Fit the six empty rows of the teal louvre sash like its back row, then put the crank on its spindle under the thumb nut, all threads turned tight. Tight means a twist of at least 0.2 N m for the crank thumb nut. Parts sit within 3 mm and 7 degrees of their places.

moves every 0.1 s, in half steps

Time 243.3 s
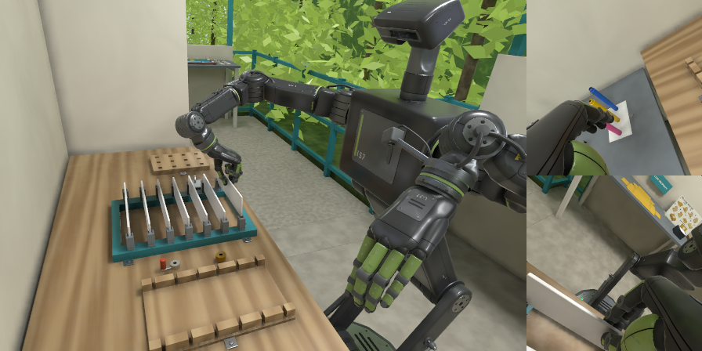C526 R482624487505600499592496538000t515538624i524553626m507554625r490539557l478541551e496558535 L551584345500600500579500561096t515512623i521394624m504394625r487393622l472396602e636560327

R501514498503500502500
R502520497506500502500
R502524497506500502500
R502526497505500503500
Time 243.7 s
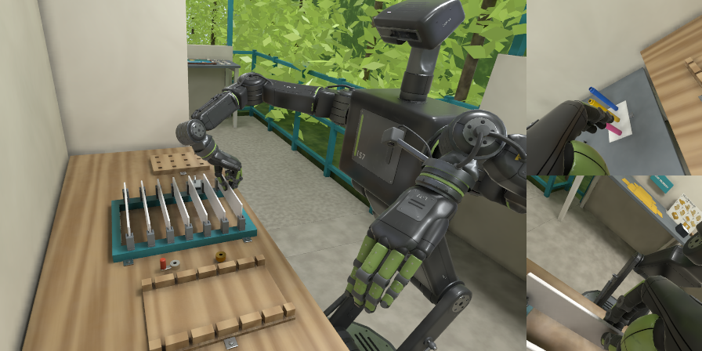C526 R482628487503600503592496538000t515538624i524553626m507554625r490539557l478541551e495560533 L551584345500600500579500561096t515512623i521394624m504394625r487393622l472396602e636560327

R504524498
R504512498502500501500
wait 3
R502502501t501510497i499495498m499495498r500499501
Rt500503499i500498499m500499499r500499500
Rt500499500i500501500m500501500r500501500
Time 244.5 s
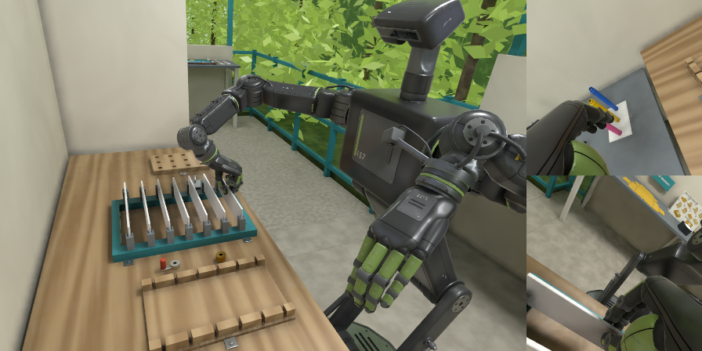C526 R482631486502600504592496538001t515538624i524553626m507554625r490539558l478541551e495561532 L551584345500600500579500561096t515512623i521394624m504394625r487393622l472396602e636560327

Rt500497500i500503500m500503500r500501500
Rt500495500i500506500m500506500
Rt500488500i499514500m500512500r500500502l501498502
Rt500492500i500511500m500510500r500501505l500498505
